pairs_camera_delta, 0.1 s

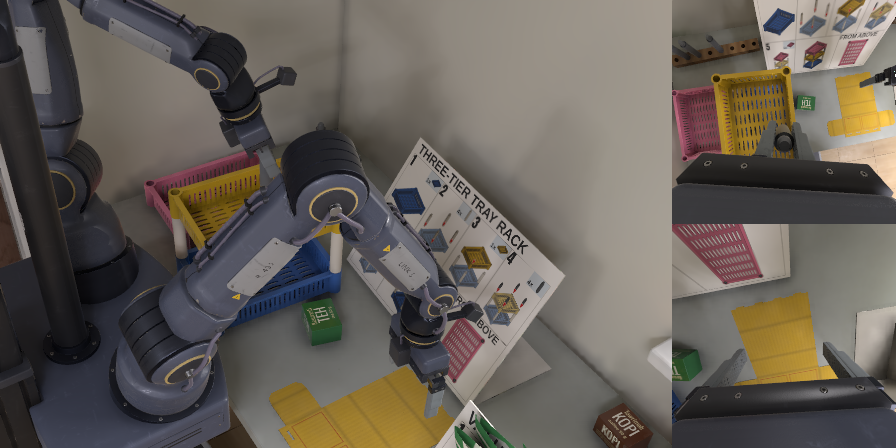R 126 260 1414, -4 75 66, 42 62 -67, 110. L -111 -101 1454, 30 64 71, 30 65 -70, 22. Base. Camera 1238, 4 -74 -67

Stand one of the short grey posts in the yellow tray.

R: position x=+0 y=+0 z=+0 | L: position x=-42 y=+24 z=-30 rotation rx=-0.2 ry=-5.6 rz=-4.2 grip=-21 | base forward=+0 left=+0 turn_left=+0.0
